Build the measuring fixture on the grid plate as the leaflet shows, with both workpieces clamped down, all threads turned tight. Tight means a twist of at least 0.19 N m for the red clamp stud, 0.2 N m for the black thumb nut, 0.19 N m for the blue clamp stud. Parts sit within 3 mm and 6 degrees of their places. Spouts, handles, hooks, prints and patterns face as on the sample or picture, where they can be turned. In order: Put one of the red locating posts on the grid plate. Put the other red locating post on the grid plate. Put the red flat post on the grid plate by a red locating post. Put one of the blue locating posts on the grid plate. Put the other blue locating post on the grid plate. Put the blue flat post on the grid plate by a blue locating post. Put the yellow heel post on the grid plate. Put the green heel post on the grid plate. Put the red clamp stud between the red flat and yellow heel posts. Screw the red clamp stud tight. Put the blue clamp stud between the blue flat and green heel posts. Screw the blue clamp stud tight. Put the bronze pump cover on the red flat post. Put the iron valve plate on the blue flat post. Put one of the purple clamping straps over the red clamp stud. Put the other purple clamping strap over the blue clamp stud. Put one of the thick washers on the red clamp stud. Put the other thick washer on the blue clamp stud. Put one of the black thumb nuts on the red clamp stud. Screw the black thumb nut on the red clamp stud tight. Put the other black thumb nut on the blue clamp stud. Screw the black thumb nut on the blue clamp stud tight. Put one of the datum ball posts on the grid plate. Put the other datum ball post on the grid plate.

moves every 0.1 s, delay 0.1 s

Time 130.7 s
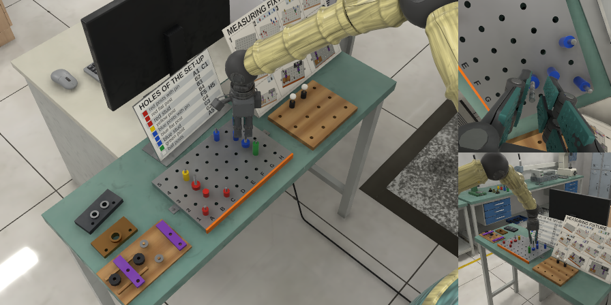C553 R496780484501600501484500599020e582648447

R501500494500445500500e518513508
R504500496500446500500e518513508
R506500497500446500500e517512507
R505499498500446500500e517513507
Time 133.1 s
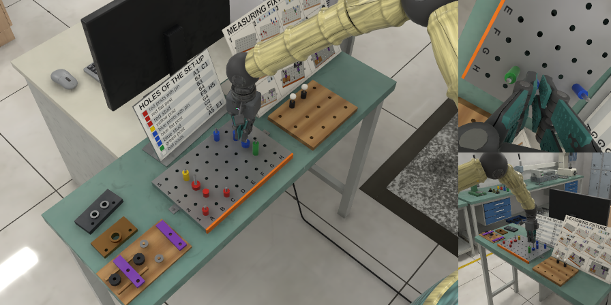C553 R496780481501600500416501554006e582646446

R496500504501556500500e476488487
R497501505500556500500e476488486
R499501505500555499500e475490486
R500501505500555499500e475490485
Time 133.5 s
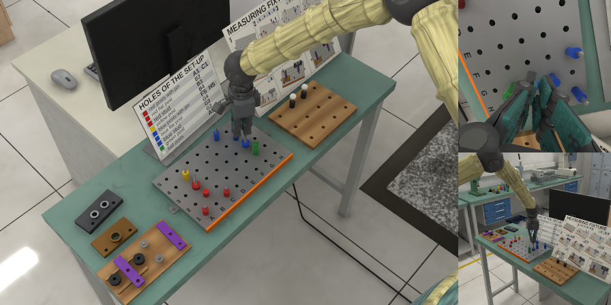C553 R495780484500600500485500599006e572640440

R501501505501557500500e475490484
R503501505501557500500
R504501504500556499500
R505502503500556499500
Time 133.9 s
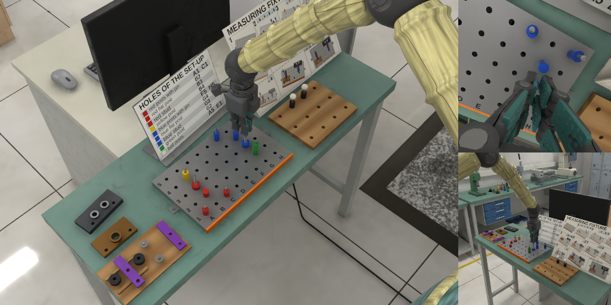C553 R495779486500600500566500575006e562636434

R505502502501556499500
R506502501501557499500
R507502500500557499500
R507502498500557499500
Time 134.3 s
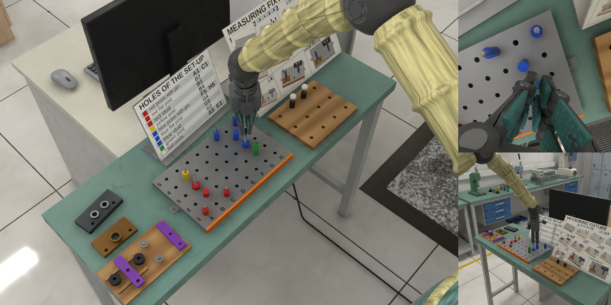C553 R497779487500600500600500500006e551633426

R507502497500557499500e475498480
R506502496500556499500e474500480
R505502495500556499500e472501478
R505502494500555498500e471503476
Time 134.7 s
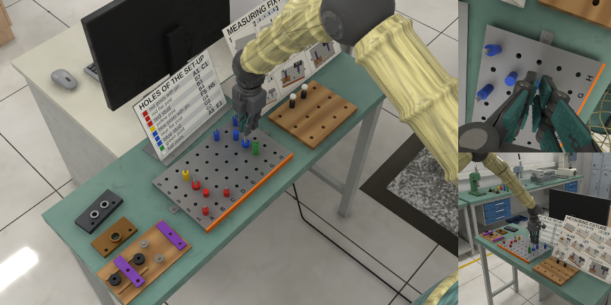C553 R500779486500600500565500424006e540632418

R504502494500555498500e472505476
R503502494500549499500e478505482
R502502495500540499500e482505485
R502502497500524499500e488504490
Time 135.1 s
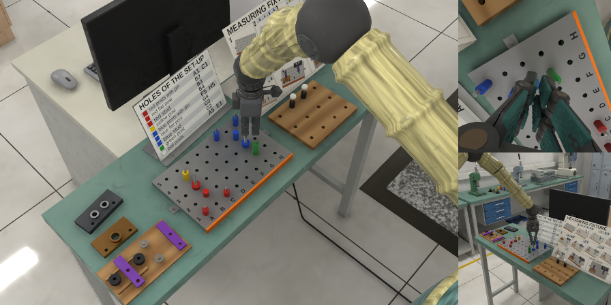C553 R500779484500600500492500400006e530633409

R502502499500510499500
hold
hold
R502502500500499499514
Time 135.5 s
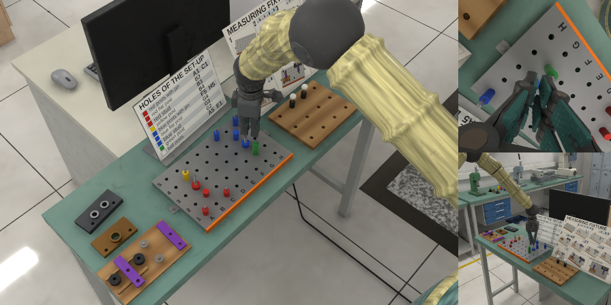C553 R500779483500600500477500403006e527633407

hold
hold
hold
R499500500500490500500
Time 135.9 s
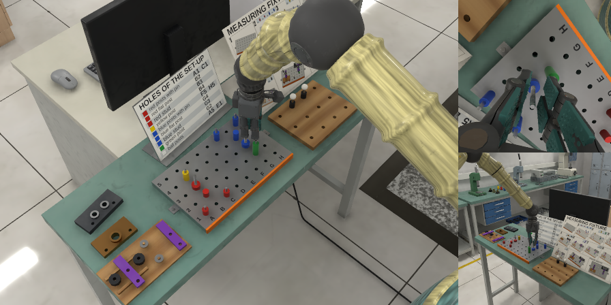C553 R501780484501600500477500403020e527634407

R498500502500468500500
R498499505500449500500
R497499506499443501500
R496499505499443501500
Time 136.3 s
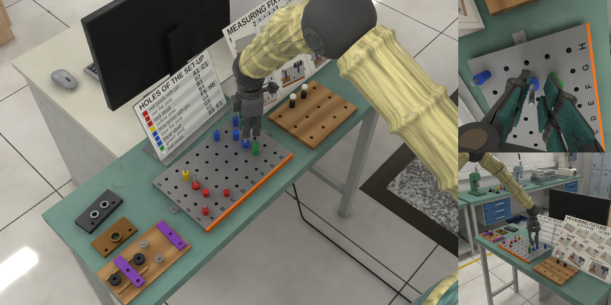C553 R500780485501600500531500405020e532633412

R495499504500442500500e530499524
R494499503501441500500
R494499502500441501500
R494499501500442501500
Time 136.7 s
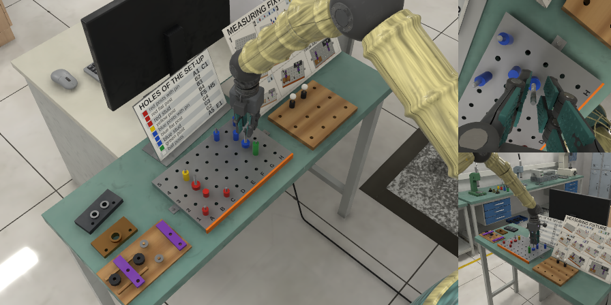C553 R498780487501600500594500465020e545632422

R494499500500442500500
R493499498500442500500
R493499497500442501500
R495499496501442501500
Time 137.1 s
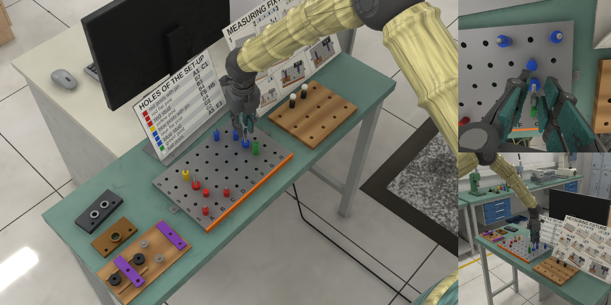C553 R495780487500600500586500551020e556635430

R497500494501442500500e526509517
R497500493500442500500
R498500494500442500500
R499499494500443500500
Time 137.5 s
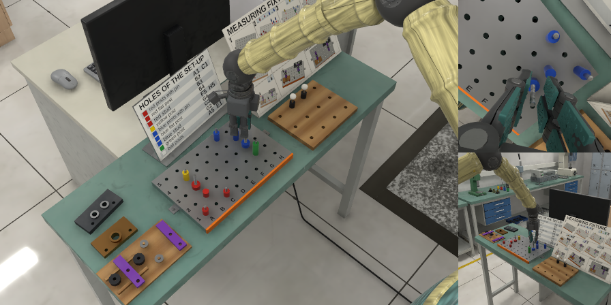C553 R494780485500600500514500599020e567639438

R502499493500443500500
R503499493500443501500
R504499494500442501500e527513514
R504499496501446500500e524514513
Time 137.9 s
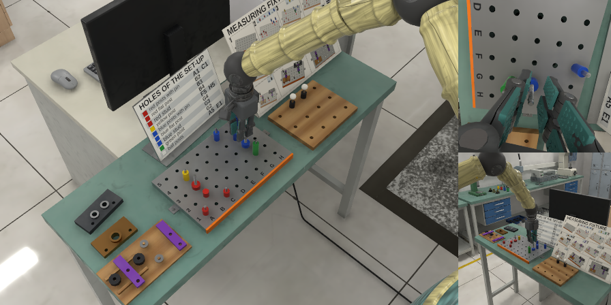C553 R495779482500600500433500574020e577643444

R504500497501454500500
R503501498500466500480
R501500499500483500500
R500499499
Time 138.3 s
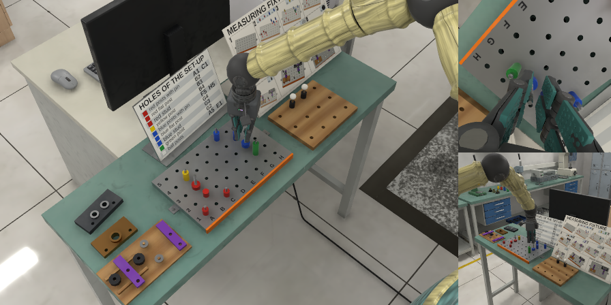C553 R497780481501600500403501522008e586648448

hold
R497499500500509501500
R495499501500530501500
R493499503500549500500
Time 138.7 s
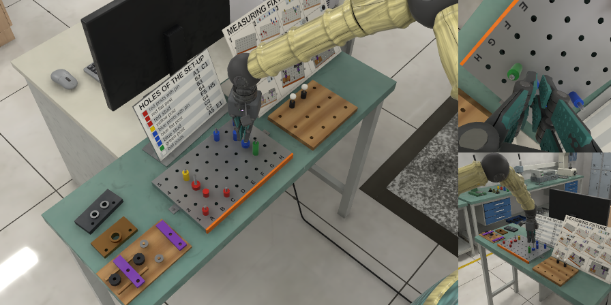C553 R497780481500600500405500532006e586648448

R493499504500557500500e478488489
R494499505500558500500
R495500505500559500500
R497500506500559500500
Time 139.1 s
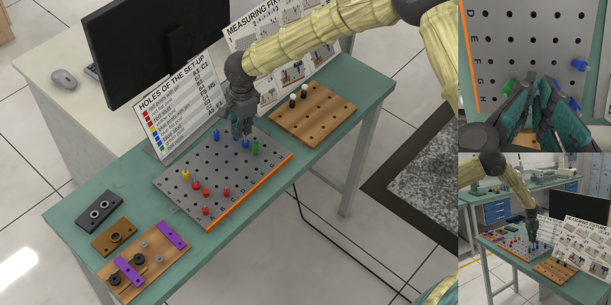C553 R495780483500600499460501592006e577644444

R498500506501559500500
R500500505501559499500e474488484
R501500505500559499500e475490484
R502500504500559500500
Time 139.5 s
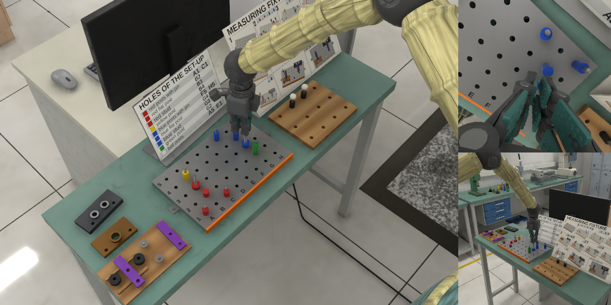C553 R495780486500600500547500588006e566638437

R504500503500559500500
R504501502500559499500
R505501500500560499500
R505501499500559500500
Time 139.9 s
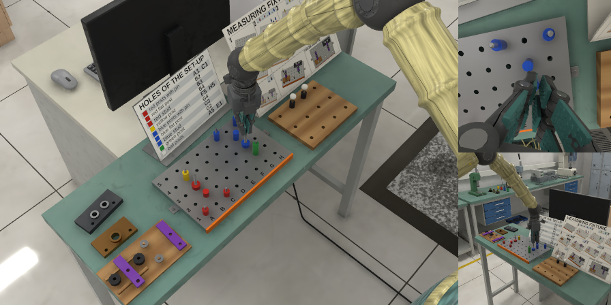C553 R497779487500600500598500519006e555634430

R505501497500559500500e475496481
R504501496499559499500
R504501495499560499500
R503501494500559499500
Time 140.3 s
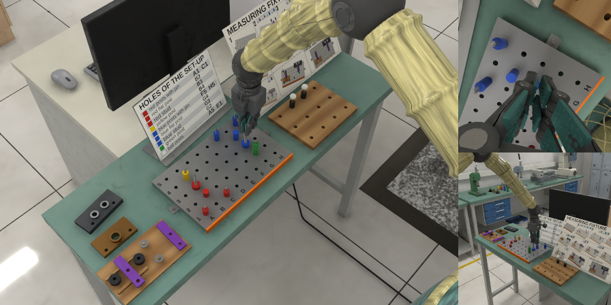C553 R500779487500600500577500436006e545632422

R502501493500559499500
R501501493500556499500
R499501494500548499500
R499501495500536499500e482505485
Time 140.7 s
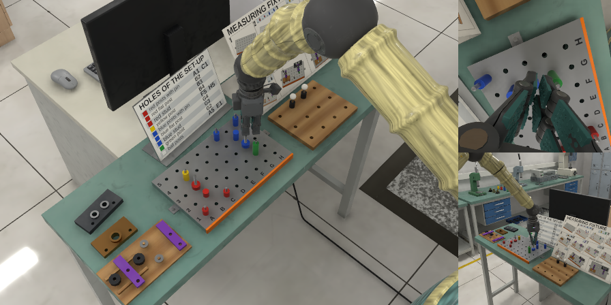C553 R501779484500600500503500400006e532632411

R499501497500520500500
hold
hold
R499501500500500500514
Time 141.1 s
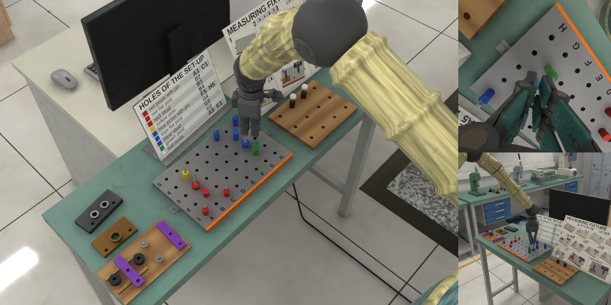C553 R500779483500600500478500402006e528633407

hold
hold
hold
R500499500500493500500
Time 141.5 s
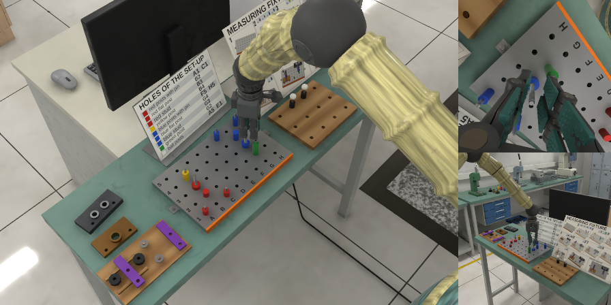C553 R500780483500600500478500402020e528633407

R501499503500471500500
R499500505500451500500
R498500506500443500500
R497499506500442500500
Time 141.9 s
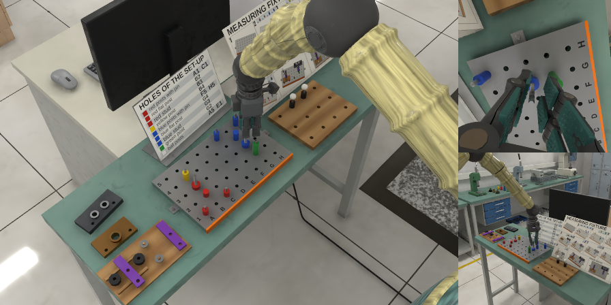C553 R500780485500600500529500404020e533632412

R495499505500442500500
R494499503500442501500
R494499502500442501500
R494499501500442500500e528504522
